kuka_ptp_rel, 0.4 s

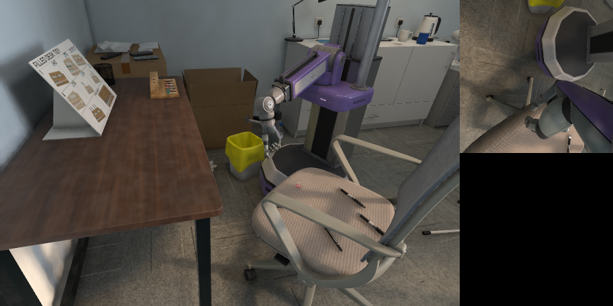R joints -8 73 11 21 -75 145, 538 153 569, 44 62 -65, -67 -26 -70, 1, tips 21 34 123, 21 64 123, 6 36 87, -9 31 78, -19 33 70. Torso joints 423. Base. Camera 1313 907 1229, -50 -69 -52, -82 58 3

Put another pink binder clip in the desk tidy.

PTP_REL {A1 -10.69, A2 -3.87, A3 -6.9, A4 0.96, A5 4.90, A6 -2.65}
GRIP(0.9)
